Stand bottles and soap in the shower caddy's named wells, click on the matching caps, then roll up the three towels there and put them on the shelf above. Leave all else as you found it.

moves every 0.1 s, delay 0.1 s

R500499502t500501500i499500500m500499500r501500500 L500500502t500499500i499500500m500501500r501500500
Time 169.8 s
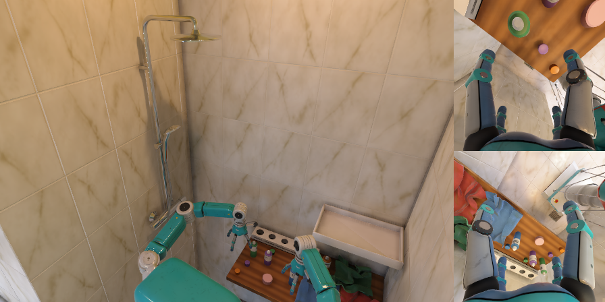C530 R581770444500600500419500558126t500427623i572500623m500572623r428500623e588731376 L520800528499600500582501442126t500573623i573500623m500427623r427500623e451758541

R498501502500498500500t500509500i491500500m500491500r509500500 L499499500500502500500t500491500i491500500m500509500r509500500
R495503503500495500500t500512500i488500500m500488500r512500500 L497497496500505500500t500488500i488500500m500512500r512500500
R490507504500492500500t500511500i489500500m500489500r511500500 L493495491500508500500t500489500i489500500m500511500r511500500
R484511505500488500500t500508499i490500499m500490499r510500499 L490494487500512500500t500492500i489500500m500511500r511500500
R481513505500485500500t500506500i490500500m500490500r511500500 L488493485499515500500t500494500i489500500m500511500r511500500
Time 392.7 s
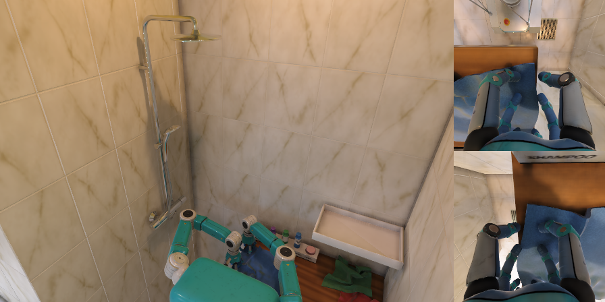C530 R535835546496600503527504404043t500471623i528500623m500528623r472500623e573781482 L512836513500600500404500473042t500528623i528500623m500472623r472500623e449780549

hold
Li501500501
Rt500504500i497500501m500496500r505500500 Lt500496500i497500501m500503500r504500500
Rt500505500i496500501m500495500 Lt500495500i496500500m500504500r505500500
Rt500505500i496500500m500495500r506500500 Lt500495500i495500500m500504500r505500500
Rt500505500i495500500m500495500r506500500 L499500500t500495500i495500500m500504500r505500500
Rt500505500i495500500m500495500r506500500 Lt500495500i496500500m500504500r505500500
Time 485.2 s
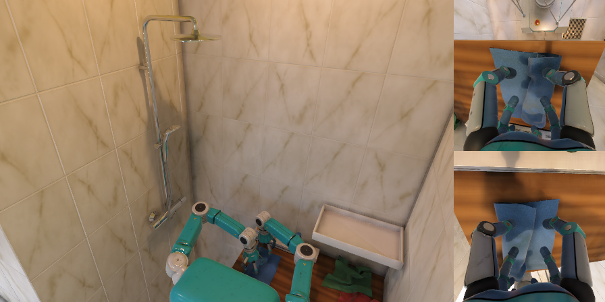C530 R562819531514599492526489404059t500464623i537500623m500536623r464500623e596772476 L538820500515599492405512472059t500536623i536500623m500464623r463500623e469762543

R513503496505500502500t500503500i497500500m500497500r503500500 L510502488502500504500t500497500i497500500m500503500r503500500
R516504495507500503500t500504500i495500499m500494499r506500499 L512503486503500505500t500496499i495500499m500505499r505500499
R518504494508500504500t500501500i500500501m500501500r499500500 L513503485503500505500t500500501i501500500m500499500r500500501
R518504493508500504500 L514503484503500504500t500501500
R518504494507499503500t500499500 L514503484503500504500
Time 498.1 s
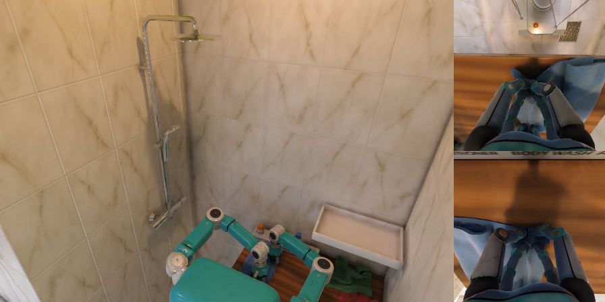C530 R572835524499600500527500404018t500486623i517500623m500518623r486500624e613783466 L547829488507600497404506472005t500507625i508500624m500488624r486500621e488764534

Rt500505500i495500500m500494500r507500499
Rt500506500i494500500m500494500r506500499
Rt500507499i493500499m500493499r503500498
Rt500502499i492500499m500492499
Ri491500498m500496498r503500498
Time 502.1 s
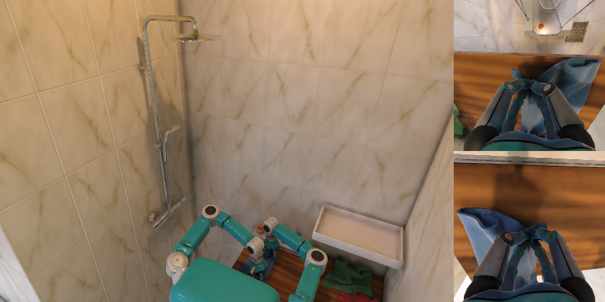C530 R569823525513599493527490404006t500491624i512500624m500511623r489500624e605773471 L544822488515599492405512472005t500507624i508500624m500488624r486500621e482762538

R499495500499500498500 L499497499
R499497500499500499500
R499498499
hold
hold
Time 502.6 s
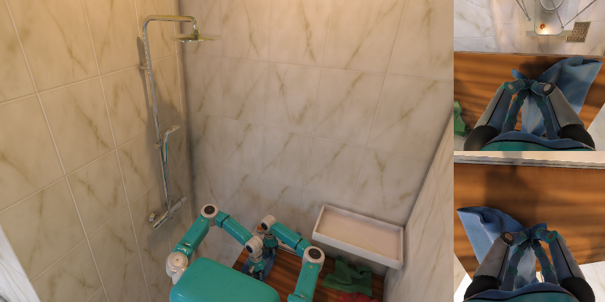C530 R568821525515599491526488404006t500491624i512500624m500511623r489500624e604772472 L544822488515598492405512472005t500507624i508500624m500488624r486500621e481762538

hold
R498494500499500498500e494491503 L497493500499500497500
R495487501497500495500e486481505 L494486500497500495500
R491478503496500491500 L490478500495500491500
R491472503495500489500e467466509 L489472499494500489500
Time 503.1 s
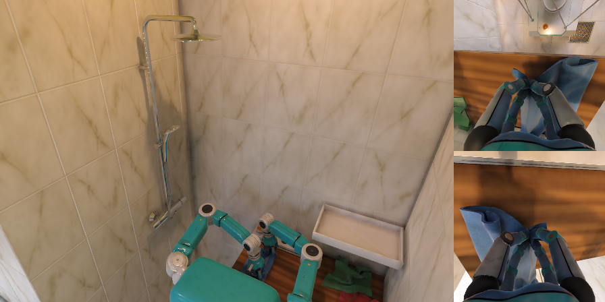C530 R567816526521597488525482405006t500491624i512500624m500511624r489500624e598766474 L542817488523597488406518471005t500507624i508500624m500488624r486500621e475761541

R493470502495500491500e470463504 L491469500496500492500
R497466501498500495500e479465499 L494468499498500496500
R499467499e486468495 L498467498
R500467499500500499500e488470493 L500467499
R500467500e489475493 L499467499
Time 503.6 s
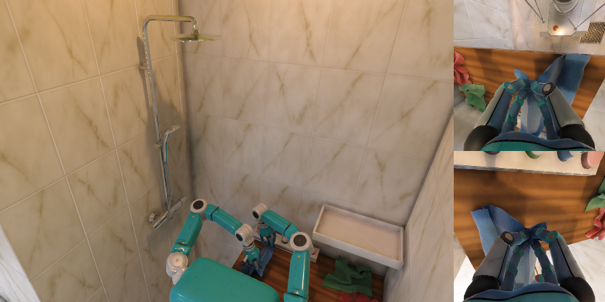C530 R565800526529594483523476406006t500491624i512500624m500511624r489500624e587748474 L540800488530594484408524470005t500507624i508500624m500489624r486500621e468754542

R500467499e489477493 L499467499
R500467499e490481493 L500467499
R500467500e488482494 L500467499
R500468500e486483494 L499467499
R500469499e486484494 L499468499
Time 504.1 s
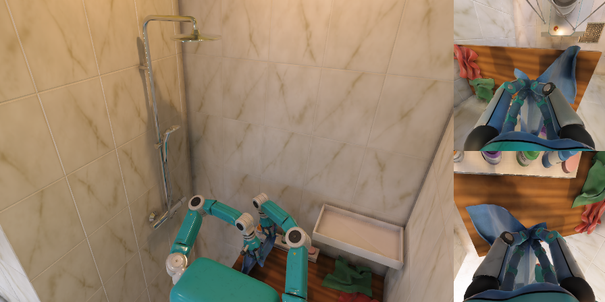C530 R565783526529594484524476406006t500491624i512500624m500511624r489500624e580737470 L540783488530594484408524470005t500507624i508500624m500489624r486500621e467746539

R500475499e488488495 L499474498
R500481499e491491497 L500482498
R500490499e495496499 L500491499
Re498499500 L499496499
hold
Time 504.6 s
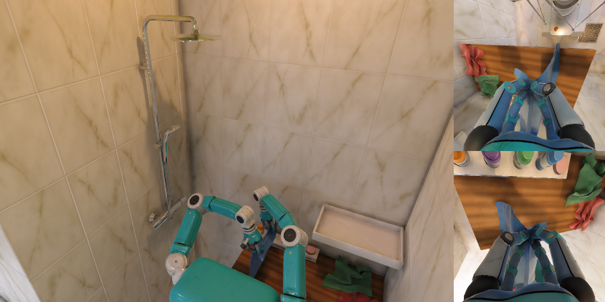C530 R565775526529594483524476406006t500491624i512500624m500511624r489500624e576733469 L540775488530594484408524470005t500507624i508500624m500489624r486500621e467742537

hold
hold
L500499499
hold
hold
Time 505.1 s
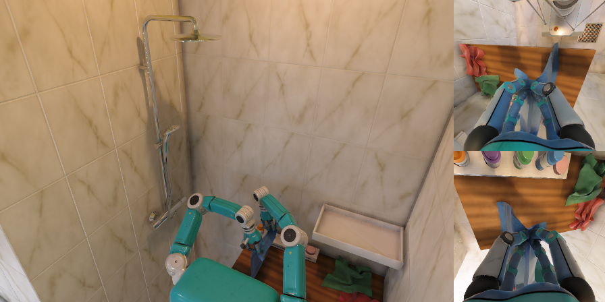C530 R565775526529594484524476406006t500491624i512500624m500511624r489500624e576733469 L540775488530594484408524470005t500507624i508500624m500489624r486500621e467742537

hold
hold
hold
hold
hold
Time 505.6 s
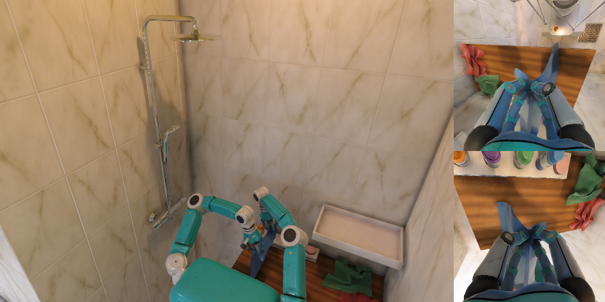C530 R565775526529594484524476406006t500491624i512500624m500511624r489500624e576733469 L540775488530594484408524470005t500507624i508500624m500489624r486500621e467742537

hold
hold
hold
R502495499 L502495498
R506490499500500501500 L506491498500500501500
R511485498501500502500 L510485497501500502500
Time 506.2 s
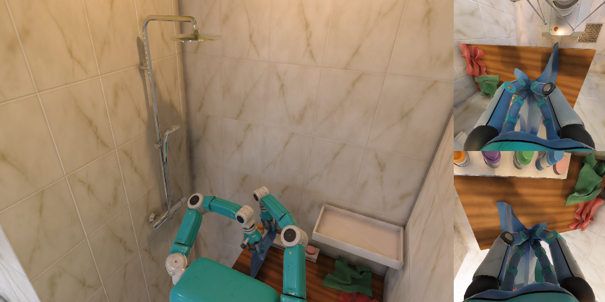C530 R566774526529594483524476406006t500491624i512500624m500511624r489500624e577732468 L541774488530594484408524470005t500507624i508500624m500489624r486500621e468741536

R514482497502500502500 L514482496501500502500
R518485493502500502500 L518485493502500503500
R520490491502500503500 L520491490502500503500
R522495489502500504500 L522496488502500504500
R522498488502500504500 L521498488502500504500
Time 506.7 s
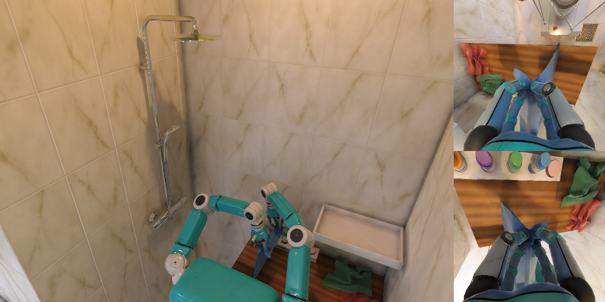C530 R576768523523596487525481405006t500491624i512500624m500511624r489500624e587728463 L551768484524596486406519471005t500507625i508500624m500489624r486500621e480737528

R522499488502500504500 L521498487502500503500
R522498488502500504500 L521499487503500503500e522493479
R522498488502500504500 L522499487503500504500e523494477
R521498488502500503500 L521498488502500504500e522496477
R516498491502500502500 L516499490
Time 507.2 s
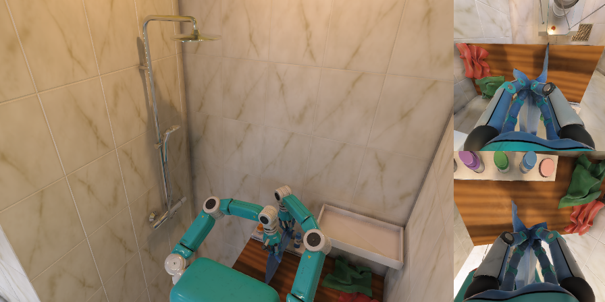C530 R587768517517598490526486405006t500491624i512500624m500511623r489500624e601727454 L561768479517598490405514472005t500507625i508500624m500489624r486500621e492734516

R511498494501500502500 L511499493501500501500
R505498497 L505499496
hold
L499498499
hold
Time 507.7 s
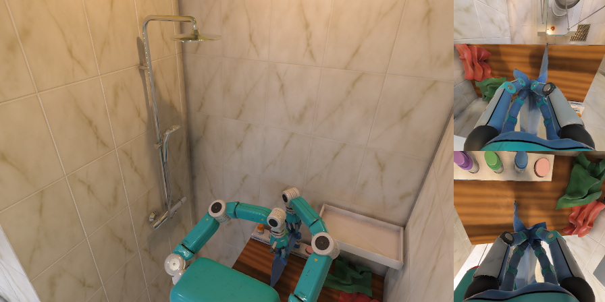C530 R591768515515599492527488404006t500491624i512500624m500511623r489500624e604727452 L566768476516598491405513472004t500507625i508500624m500489624r486500621e495734513

hold
R500499499
hold
hold
hold
